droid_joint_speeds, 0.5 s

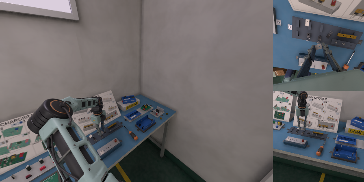R joints 1 57 -54 85 51 63 105, 511 -315 936, 2 0 -100, 16 -99 1, 27. Torso joints 400. Base. Camera -34 56 1570, 46 -78 -42, -86 -50 0

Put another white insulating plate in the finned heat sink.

[0.00, -0.51, 0.19, 0.75, -0.30, -0.46, -1.58, 0.99, 0.000, 0.000, 0.000, 0.000]
